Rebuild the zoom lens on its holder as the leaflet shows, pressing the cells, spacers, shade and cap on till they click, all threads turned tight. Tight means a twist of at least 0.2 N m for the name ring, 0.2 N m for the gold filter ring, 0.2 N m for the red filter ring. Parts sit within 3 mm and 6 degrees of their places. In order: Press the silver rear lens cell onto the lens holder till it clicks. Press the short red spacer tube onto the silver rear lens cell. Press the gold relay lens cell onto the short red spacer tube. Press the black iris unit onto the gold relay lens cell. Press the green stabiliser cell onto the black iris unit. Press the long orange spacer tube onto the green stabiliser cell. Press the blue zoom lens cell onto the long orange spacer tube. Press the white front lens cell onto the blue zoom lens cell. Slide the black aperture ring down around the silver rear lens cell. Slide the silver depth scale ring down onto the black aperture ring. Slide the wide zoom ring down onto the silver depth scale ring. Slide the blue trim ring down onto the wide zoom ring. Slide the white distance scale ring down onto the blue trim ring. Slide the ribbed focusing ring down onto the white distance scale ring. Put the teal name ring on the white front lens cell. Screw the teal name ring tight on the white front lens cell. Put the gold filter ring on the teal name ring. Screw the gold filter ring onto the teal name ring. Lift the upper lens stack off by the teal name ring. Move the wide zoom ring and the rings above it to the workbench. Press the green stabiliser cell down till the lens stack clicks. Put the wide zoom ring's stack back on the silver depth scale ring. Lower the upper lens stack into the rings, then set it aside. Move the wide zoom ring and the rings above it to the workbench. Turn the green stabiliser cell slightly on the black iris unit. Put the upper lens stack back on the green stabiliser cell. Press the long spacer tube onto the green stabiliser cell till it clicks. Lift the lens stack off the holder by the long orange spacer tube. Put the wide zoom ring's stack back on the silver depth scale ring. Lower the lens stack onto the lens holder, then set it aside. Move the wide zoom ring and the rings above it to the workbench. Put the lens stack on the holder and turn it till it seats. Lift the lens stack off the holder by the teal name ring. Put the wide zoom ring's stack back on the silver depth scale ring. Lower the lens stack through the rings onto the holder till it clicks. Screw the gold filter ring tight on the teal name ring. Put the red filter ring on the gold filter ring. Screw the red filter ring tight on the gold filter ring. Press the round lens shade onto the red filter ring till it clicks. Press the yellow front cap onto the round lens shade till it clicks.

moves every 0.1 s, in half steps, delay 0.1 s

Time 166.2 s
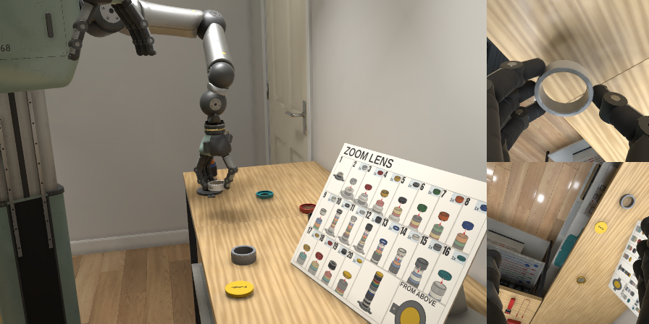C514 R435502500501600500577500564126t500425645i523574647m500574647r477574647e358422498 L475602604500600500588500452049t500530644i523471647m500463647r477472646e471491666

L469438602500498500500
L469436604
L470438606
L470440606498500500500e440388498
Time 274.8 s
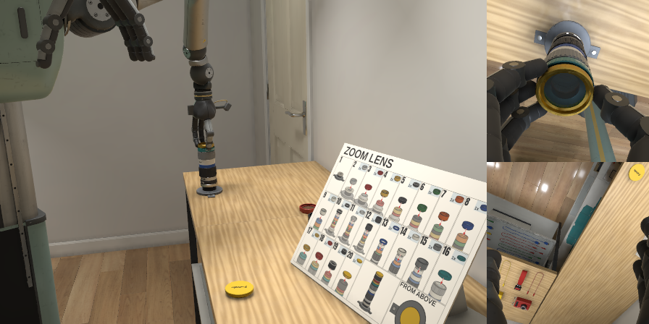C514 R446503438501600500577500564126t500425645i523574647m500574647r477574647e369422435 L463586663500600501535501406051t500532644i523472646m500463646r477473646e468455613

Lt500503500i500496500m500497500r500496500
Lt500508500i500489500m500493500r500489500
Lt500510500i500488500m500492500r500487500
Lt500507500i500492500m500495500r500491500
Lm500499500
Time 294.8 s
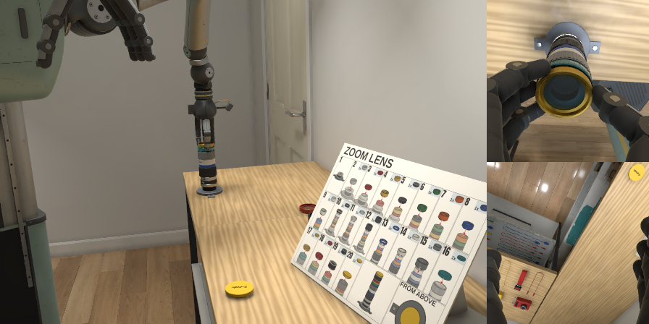C514 R446502438501600500577500564126t500425645i523574647m500574647r477574647e369422435 L464585663500600501516501401047t500530644i523476646m500465647r477472646e470456612

hold
hold
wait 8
L498498500500494498500
L498498500500488498500
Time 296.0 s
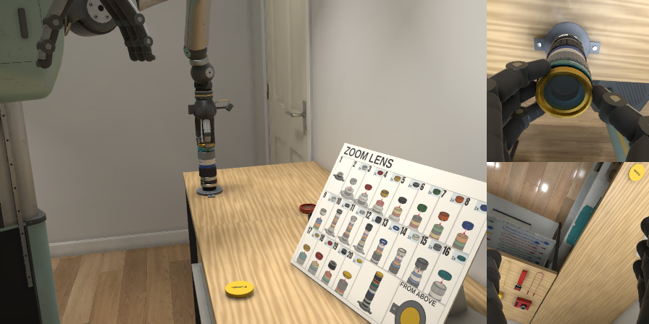C514 R446503438501600500577500564126t500425645i523574647m500574647r477574647e369423435 L464585663500600500516500401047t500530644i523476646m500465647r477472646e470456612

L498498500500482498500
L498498499500476498500e490496509
L498498499500474498500
L498498500500476498500
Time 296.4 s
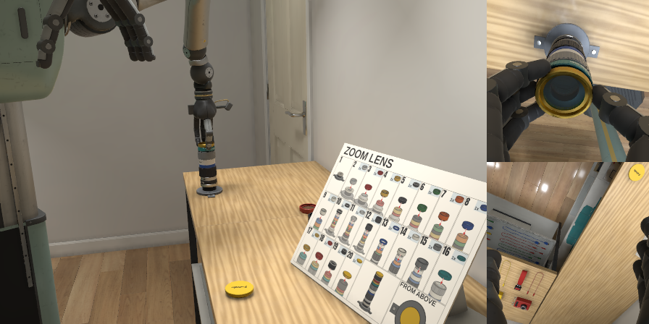C514 R446503438500600500577500564126t500425645i523574647m500574647r477574647e369423435 L464585663501600500529500404047t500530644i523476646m500465647r477472646e469455613

L498498500498486499500
hold
hold
hold
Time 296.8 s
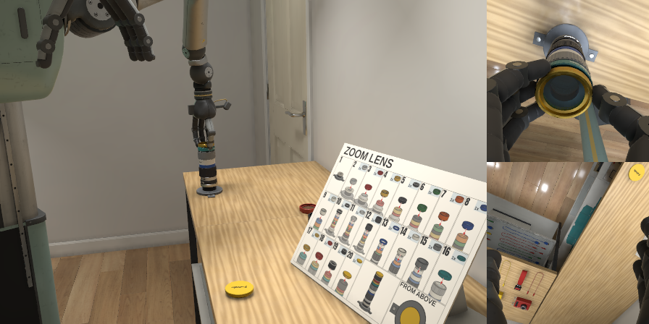C514 R446502438501600500577500564126t500425645i523574647m500574647r477574647e369423435 L464585663502600500540499408047t500530644i523476646m500465647r477472646e468455614

hold
L498498499502500501500
L496498501505500503500
hold
hold
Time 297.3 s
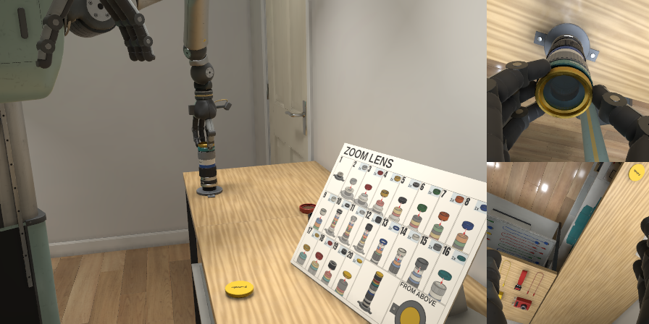C514 R446503438501600500577500564126t500425645i523574647m500574647r477574647e369423435 L464585663500600501540501408047t500530644i523476646m500465647r477472646e468454613

hold
hold
hold
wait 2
L496498499499498502500
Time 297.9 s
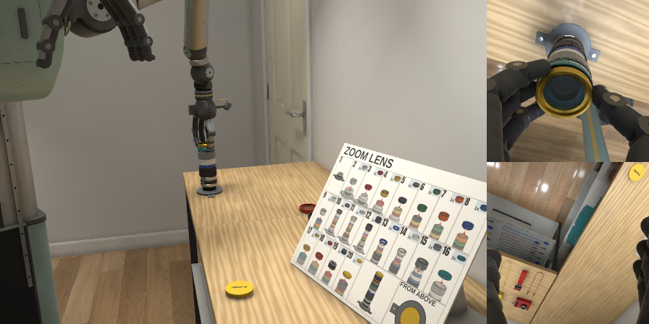C514 R446502438501600500577500564126t500425645i523574647m500574647r477574647e369422435 L464585663500600501540501408047t500530644i523476646m500465647r477472646e468454613

L494498499497498505500
L496498499499500504500
hold
hold
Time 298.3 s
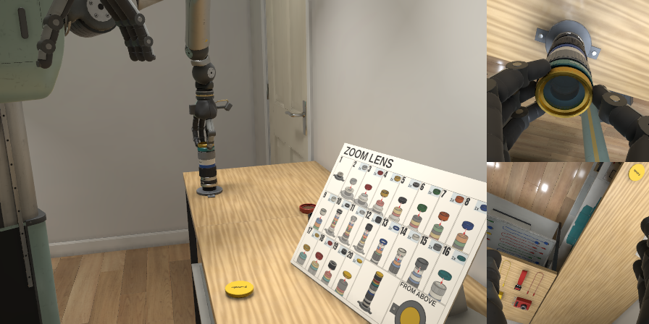C514 R446503438501600500577500564126t500425645i523574647m500574647r477574647e369423435 L464585663498600500540501408047t500530644i523476646m500465647r477472646e469454613

hold
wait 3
L496498499496500499500
L498498499495500495500
L497498497495500497500
